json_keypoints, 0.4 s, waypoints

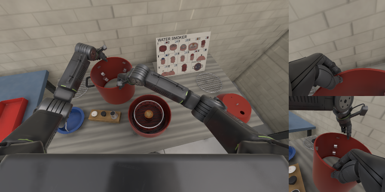R 484 134 242, -18 35 -92, 89 45 0, 0, tips 13 35 104, 21 45 106, 5 44 104, -8 34 48, -18 34 43. L 696 246 243, 18 -35 -92, -89 -46 0, 0, tips 12 -34 103, 19 -42 105, 5 -44 105, -8 -34 48, -18 -35 43. Base. Head 0 59. Camera 125 2 755, 51 0 -86, 0 -100 0
{"right": {"points": [505.2, 92.2, 352.4, 475.2, 129.4, 241.9, 493.0, 138.5, 242.0], "thumb": [13.1, 35.3, 104.0], "index": [20.7, 44.6, 106.3], "middle": [5.0, 43.7, 104.3], "ring": [-8.1, 34.4, 47.9], "little": [-18.0, 33.8, 43.5]}, "left": {"points": [673.6, 287.6, 353.5, 686.7, 240.9, 243.3, 704.4, 250.2, 243.3], "thumb": [12.3, -34.0, 103.2], "index": [19.1, -42.3, 104.9], "middle": [5.4, -43.6, 104.9], "ring": [-8.0, -34.4, 48.2], "little": [-18.1, -35.1, 43.1]}, "base": [0.0, 0.0, 0.000], "head": [0.002, 1.030]}

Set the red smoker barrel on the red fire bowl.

{"right": {"points": [478.1, 84.9, 429.3, 444.3, 118.7, 318.8, 461.1, 129.6, 318.8], "thumb": [21.0, 77.9, 70.0], "index": [12.2, 16.7, 89.6], "middle": [2.7, 23.2, 89.8], "ring": [-8.2, 34.5, 47.7], "little": [-17.7, 33.9, 43.5]}, "left": {"points": [626.5, 295.2, 430.9, 643.8, 249.7, 320.8, 661.1, 260.9, 320.8], "thumb": [20.5, -74.0, 72.1], "index": [13.4, -19.1, 90.2], "middle": [2.6, -20.9, 88.7], "ring": [-8.8, -35.1, 47.6], "little": [-17.7, -34.3, 43.7]}, "base": [-0.2, -0.4, 0.000], "head": [-0.001, 1.031]}
